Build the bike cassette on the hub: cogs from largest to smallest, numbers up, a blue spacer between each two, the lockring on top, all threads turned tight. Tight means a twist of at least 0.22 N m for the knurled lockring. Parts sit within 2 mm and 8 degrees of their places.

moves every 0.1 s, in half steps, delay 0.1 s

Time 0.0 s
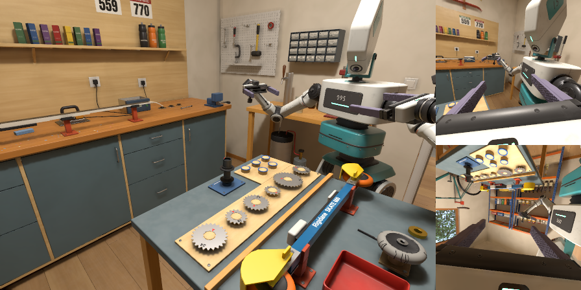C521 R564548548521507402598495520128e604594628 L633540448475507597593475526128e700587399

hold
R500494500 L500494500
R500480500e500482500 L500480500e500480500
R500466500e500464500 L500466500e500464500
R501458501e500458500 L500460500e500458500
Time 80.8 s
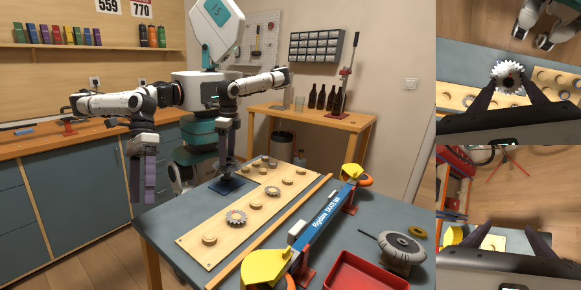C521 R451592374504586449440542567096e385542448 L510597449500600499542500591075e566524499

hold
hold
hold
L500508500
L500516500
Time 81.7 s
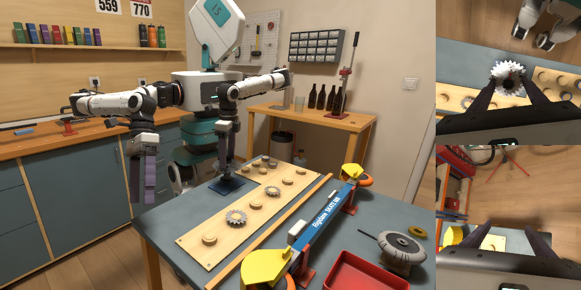C521 R451592374504586449440543567096e385542448 L510599449500600500542500591075e566525499

hold
hold
hold
L500494500
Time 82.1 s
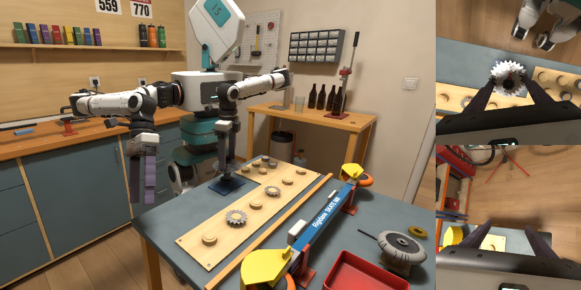C521 R451592374504586449440542567096e385542448 L510599449500600500542500591085e566525499

L500484500
L511476506493500501500
L530472519482498504500
L547480527469496505500
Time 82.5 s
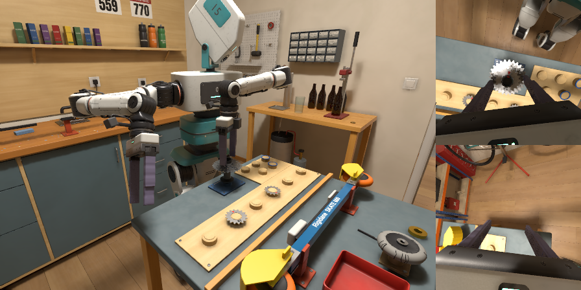C521 R450592373504586449440543567096e385542448 L512596450499600496542504591085e568523500

L554496534459494507500
L556508537453494507500
L568518548458494505500
L580526558467494501500e584504591
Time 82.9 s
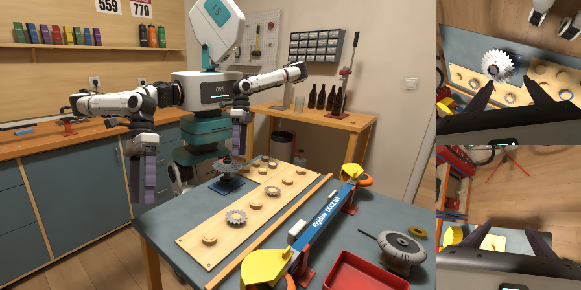C521 R451592374504586449440543567096e385542448 L524595458496593464537535586085e590519515

L587532566483490497500
L590534566496488493500
L596536566507488487500
L597536567513486485500
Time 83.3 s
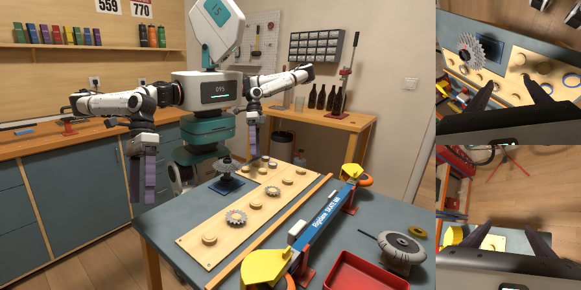C521 R451592374504586449440543567096e385542448 L543602472501588453532544584085e606522534

L589532561513488487500e528502565
L576524551510492493500
L556516537507496496500
L535510524504498499500
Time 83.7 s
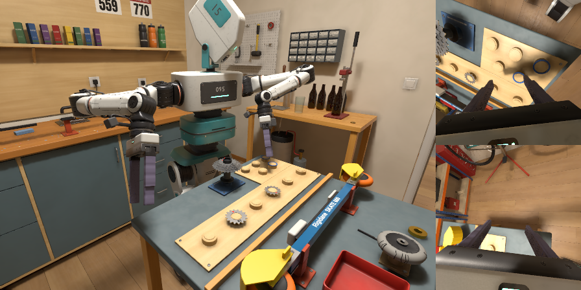C521 R451592374504586449440542567096e385542448 L562608484511591460528536589085e613524550

L517504511
hold
hold
L500506500507498501471
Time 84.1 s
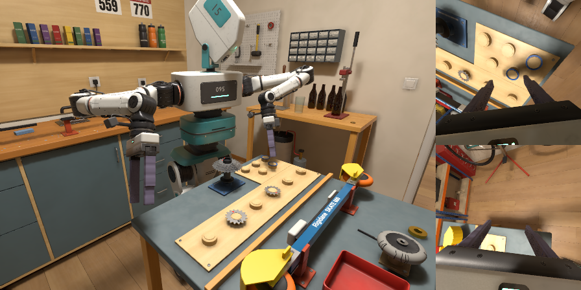C521 R450592374504586449440542567096e385542448 L565609486511592461528534590085e615525556

L501512501516498504500
L501520501528500509500
L501524501537500512500
L500524500537500512500
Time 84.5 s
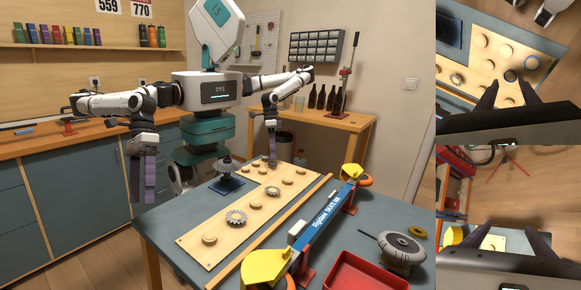C521 R451592374504586449440543567096e385542448 L565612487507597476526521594056e614524552

L499522501532500510500
L499518501524500507500
L499516501516500504500
L500516500507500501500e496500487
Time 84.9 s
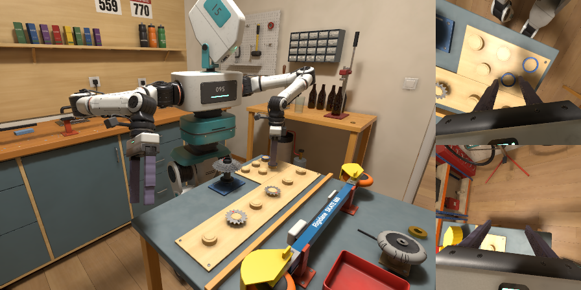C521 R451592374504586449440542567096e385542448 L565617487500600498525502597056e611526543

L501516501
L500510500
hold
hold
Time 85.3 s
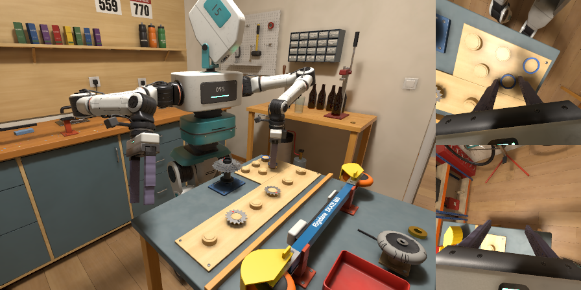C521 R451592374504586449440542567096e385542448 L565619487500600500525500597056e611526541

hold
L501500501500500500460
L501500501500500500460
L500500500500500500460
hold
L500500500500500500460
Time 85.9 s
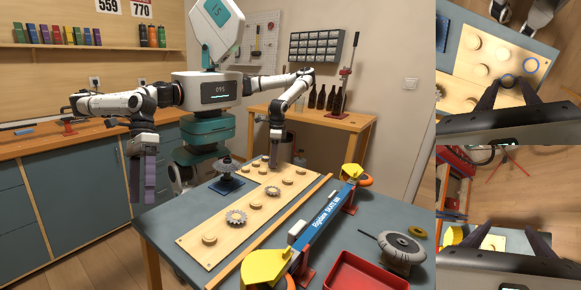C521 R451592374504586449440542567096e385542448 L565619487500600500525500597050e611527541

L500500500500500500490
L500494500500500500490
L499484499500500500490
L489466491492500497500
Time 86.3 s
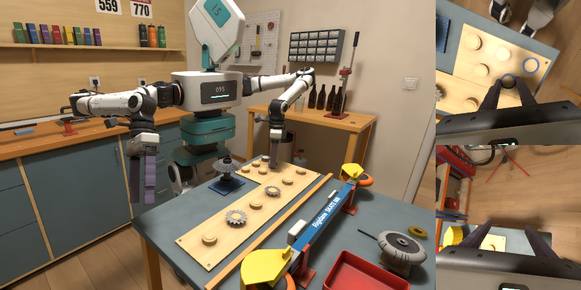C521 R451592374504586449440542567096e385542448 L565619487500600500525500597042e611526541

L469448477476500496500
L451442464459500493500
L441446457445500493500
L428448450446502500500
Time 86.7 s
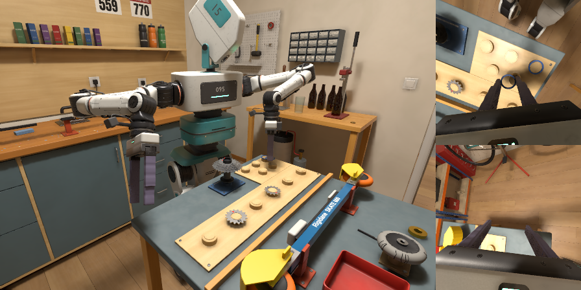C521 R451592374504586449440542567096e385542448 L559609483504598483525516595042e610521543

L414448444462502507500e478482460
L408450439479502510500e464480438
L406454436490504513500e455482432
L406462436496504516500e455490435
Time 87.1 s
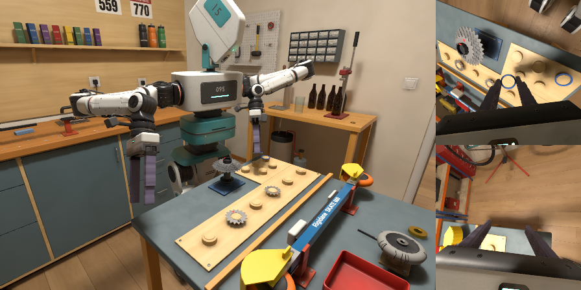C521 R451592374504586449440542567096e385542448 L541598471501589454526544586042e605517534

L406466436494504517500e454498439
L410472437494504514500e451502442
L418480446496504510500e449502446
L437488459497502506500
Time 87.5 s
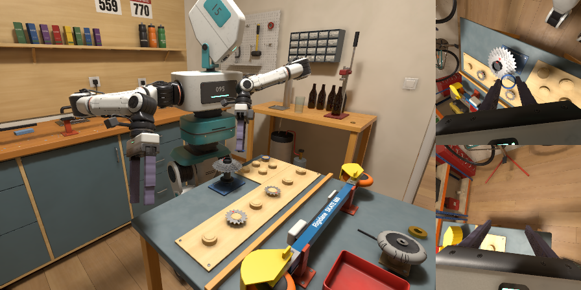C521 R451592374504586449440542567096e385542448 L521590457491587452523549584042e594515520

L459496473
L479498484
hold
L500500500
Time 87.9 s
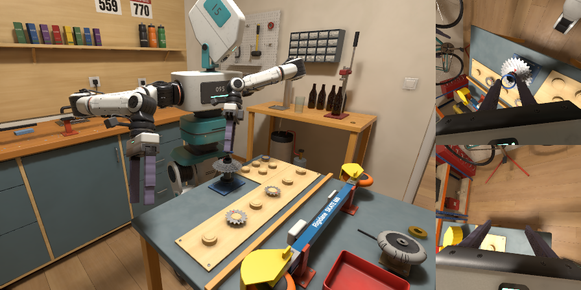C521 R451592374504586449440542567096e385542448 L511589450488586451522550583042e586516513

hold
hold
L501508499511500497500
L501514499524500496500
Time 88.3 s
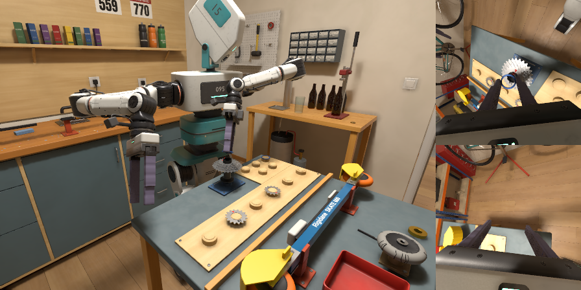C521 R451592374504586449440542567096e385542448 L511589450488586451522551583042e586516513

L499520499533500493500
L500524500537500492500
L500520500533500493500
L500516500524500496500
